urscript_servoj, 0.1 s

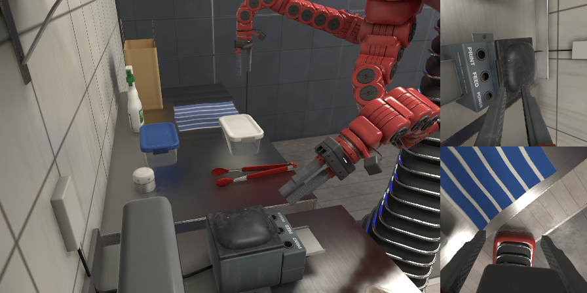R joints 2 36 -15 1 10 -37 31, 666 58 199, -1 0 -100, 0 -100 0, 80. L joints 80 14 28 21 84 -29 -119, 175 783 168, 56 56 -61, 43 43 79, 21. Torso joints 720. Camera 9 1304 563, 47 -75 -47, -85 -53 -2
servoj([0.0357, 0.6303, -0.2700, 0.0231, 0.1805, -0.6445, 0.5431]) # right
rq_move(0) # right
servoj([1.3960, 0.2523, 0.4900, 0.3733, 1.4594, -0.5004, -2.0816]) # left
rq_move(187) # left
set_torso([0.720])

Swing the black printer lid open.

servoj([0.0339, 0.6304, -0.2690, 0.0229, 0.1803, -0.6444, 0.5423]) # right
servoj([1.4145, 0.2211, 0.4697, 0.3793, 1.4672, -0.4600, -2.1190]) # left
